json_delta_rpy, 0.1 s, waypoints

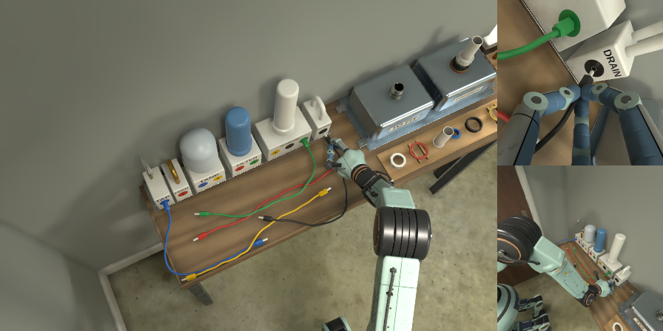R 594 -281 64, 86 -1 -52, 25 -87 43, 2, tips 0 -8 147, 7 5 145, -9 7 147. Base. Camera 173 210 1414, 33 -16 -93, -44 -90 -1

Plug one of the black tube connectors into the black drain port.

{"arm": {"position": {"x": -0.1, "y": -0.1, "z": 0.3}, "grip": 0.00, "thumb": {"thumb_x": 0.0, "thumb_y": 6.0, "thumb_z": -3.0}, "index": {"index_x": -2.9, "index_y": -2.3, "index_z": -1.5}, "middle": {"middle_x": 7.2, "middle_y": -6.1, "middle_z": -4.2}}, "base": {"forward": 0.6, "left": 0.0, "turn_left": 0.0}}
